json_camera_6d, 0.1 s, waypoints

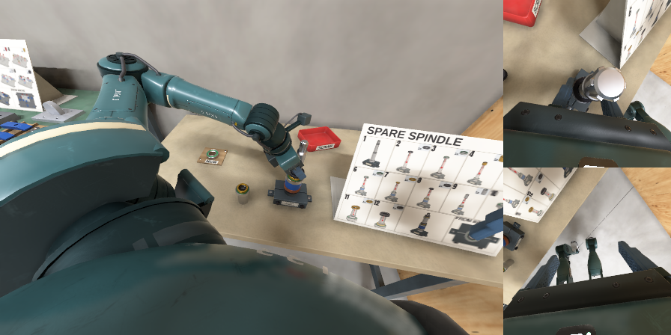R 365 120 206, 0 69 72, 69 52 -50, 110. L 136 4 499, 55 47 69, 24 70 -67, 47. Base. Head 46 46. Camera 505, 0 -69 -72
{"right": {"position": [0.365, 0.120, 0.206], "rotation": [0.721, -0.499, 0.481, 0.693, 0.520, -0.499], "gripper": 0.110}, "left": {"position": [0.136, 0.004, 0.499], "rotation": [0.804, -0.529, -0.272, 0.236, 0.704, -0.670], "gripper": 0.047}, "base": [0.000, 0.000, 0.000], "head": [0.804, 0.803]}

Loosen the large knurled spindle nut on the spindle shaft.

{"right": {"position": [0.365, 0.119, 0.205], "rotation": [0.721, -0.499, 0.481, 0.693, 0.520, -0.499], "gripper": 0.110}, "left": {"position": [0.136, 0.004, 0.500], "rotation": [0.683, -0.725, -0.083, 0.566, 0.598, -0.567], "gripper": 0.037}, "base": [0.000, 0.000, 0.001], "head": [0.792, 0.798]}
